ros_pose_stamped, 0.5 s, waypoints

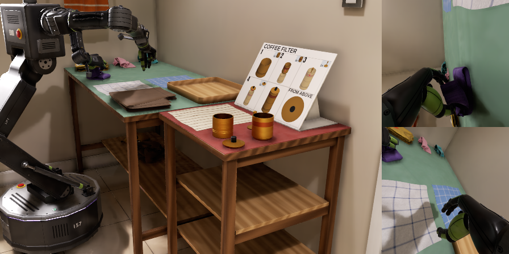R 464 -280 895, 7 5 -100, 87 49 8, 39, tips 15 20 125, 24 74 126, 6 74 125, -10 41 66, -21 39 59. L 438 142 838, 35 76 -54, -94 31 -17, 58, tips 15 -10 124, 24 -83 126, 6 -84 125, -10 -41 65, -22 -39 59. Base. Camera -856 -1862 1243, 69 66 -31, 69 -72 -1
right_pose: {position: {x: 0.4639, y: -0.2800, z: 0.8950}, orientation: {x: 0.502, y: 0.864, z: 0.038, w: 0.016}}
right_gripper: {position: 0.0391}
right_thumb: {thumb_x: 0.0146, thumb_y: 0.0196, thumb_z: 0.1245}
right_index: {index_x: 0.0240, index_y: 0.0739, index_z: 0.1257}
right_middle: {middle_x: 0.0062, middle_y: 0.0736, middle_z: 0.1252}
right_ring: {ring_x: -0.0098, ring_y: 0.0406, ring_z: 0.0658}
right_little: {little_x: -0.0215, little_y: 0.0392, little_z: 0.0594}
left_pose: {position: {x: 0.4377, y: 0.1423, z: 0.8380}, orientation: {x: -0.546, y: 0.687, z: 0.217, w: 0.427}}
left_gripper: {position: 0.0580}
left_thumb: {thumb_x: 0.0153, thumb_y: -0.0105, thumb_z: 0.1243}
left_index: {index_x: 0.0237, index_y: -0.0832, index_z: 0.1256}
left_middle: {middle_x: 0.0061, middle_y: -0.0837, middle_z: 0.1253}
left_ring: {ring_x: -0.0098, ring_y: -0.0413, ring_z: 0.0649}
left_little: {little_x: -0.0218, little_y: -0.0395, little_z: 0.0586}
base: {forward: 0.0000, left: 0.0000, turn_left: 0.000}

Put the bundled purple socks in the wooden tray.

right_pose: {position: {x: 0.4641, y: -0.2803, z: 0.8948}, orientation: {x: 0.502, y: 0.864, z: 0.038, w: 0.015}}
right_gripper: {position: 0.0387}
right_thumb: {thumb_x: 0.0146, thumb_y: 0.0197, thumb_z: 0.1245}
right_index: {index_x: 0.0241, index_y: 0.0738, index_z: 0.1257}
right_middle: {middle_x: 0.0062, middle_y: 0.0741, middle_z: 0.1252}
right_ring: {ring_x: -0.0098, ring_y: 0.0407, ring_z: 0.0659}
right_little: {little_x: -0.0213, little_y: 0.0392, little_z: 0.0594}
left_pose: {position: {x: 0.4372, y: 0.1359, z: 0.8662}, orientation: {x: -0.577, y: 0.746, z: 0.149, w: 0.298}}
left_gripper: {position: 0.0956}
left_thumb: {thumb_x: 0.0152, thumb_y: 0.0116, thumb_z: 0.1233}
left_index: {index_x: 0.0237, index_y: -0.1058, index_z: 0.1247}
left_middle: {middle_x: 0.0062, middle_y: -0.1062, middle_z: 0.1253}
left_ring: {ring_x: -0.0099, ring_y: -0.0413, ring_z: 0.0647}
left_little: {little_x: -0.0215, little_y: -0.0395, little_z: 0.0586}
